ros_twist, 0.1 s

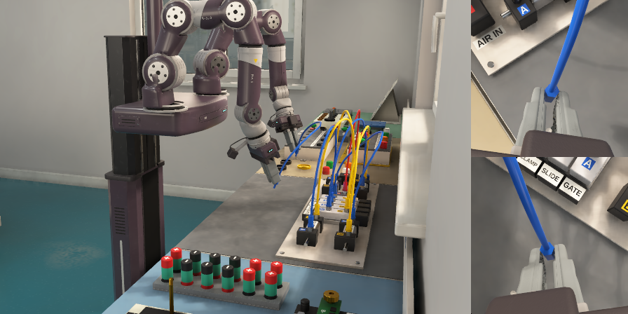R 366 -94 138, 28 29 -91, 69 -72 -2, 12. L 342 338 138, 37 -31 -87, -69 -73 -4, 12. Base. Camera 715 -1543 559, -30 92 -23, 95 31 0

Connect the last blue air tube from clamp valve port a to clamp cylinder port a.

right_twist: {linear: {x: 0.121, y: 0.145, z: -0.008}, angular: {x: 0.36, y: -0.48, z: -0.41}}
right_gripper: {position: 0.000}
left_twist: {linear: {x: 0.125, y: -0.033, z: -0.004}, angular: {x: -0.35, y: -0.37, z: 0.31}}
left_gripper: {position: 0.000}
cmd_vel: {linear: {x: 0.000, y: 0.000}, angular: {z: 0.00}}
